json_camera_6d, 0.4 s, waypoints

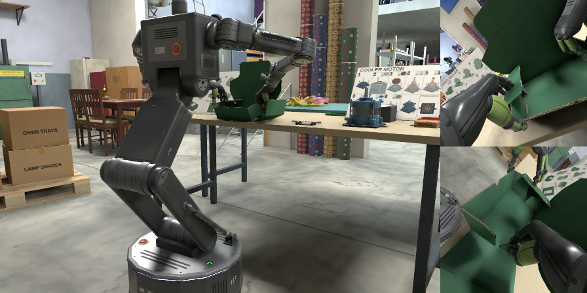R 226 -182 1752, 15 98 14, -71 0 70, 0, tips 16 40 123, 23 52 124, 3 51 123, -12 51 120, -23 49 108. L 2 -234 1830, 22 88 43, -57 47 -67, 86, tips 14 2 125, 21 -100 125, 4 -98 125, -13 -93 122, -28 -94 107. Base. Camera 968, -1 -98 -18
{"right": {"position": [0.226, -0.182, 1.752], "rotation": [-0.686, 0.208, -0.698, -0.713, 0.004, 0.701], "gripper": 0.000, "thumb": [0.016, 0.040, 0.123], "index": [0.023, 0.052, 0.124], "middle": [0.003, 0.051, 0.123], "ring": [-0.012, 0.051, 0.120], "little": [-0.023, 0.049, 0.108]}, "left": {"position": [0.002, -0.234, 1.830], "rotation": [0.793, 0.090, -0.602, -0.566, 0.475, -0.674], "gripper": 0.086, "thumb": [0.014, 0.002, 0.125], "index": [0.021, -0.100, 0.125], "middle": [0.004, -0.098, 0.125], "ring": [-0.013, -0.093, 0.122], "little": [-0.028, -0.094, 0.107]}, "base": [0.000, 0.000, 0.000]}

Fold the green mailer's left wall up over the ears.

{"right": {"position": [0.227, -0.170, 1.750], "rotation": [-0.690, 0.178, -0.701, -0.711, 0.016, 0.704], "gripper": 0.000, "thumb": [0.020, 0.072, 0.107], "index": [0.020, 0.036, 0.116], "middle": [0.004, 0.043, 0.120], "ring": [-0.012, 0.050, 0.120], "little": [-0.027, 0.049, 0.108]}, "left": {"position": [0.006, -0.225, 1.840], "rotation": [0.792, 0.096, -0.603, -0.580, 0.428, -0.693], "gripper": 0.044, "thumb": [0.016, -0.026, 0.124], "index": [0.021, -0.079, 0.126], "middle": [0.004, -0.085, 0.125], "ring": [-0.013, -0.086, 0.122], "little": [-0.028, -0.088, 0.109]}, "base": [0.000, 0.000, 0.000]}
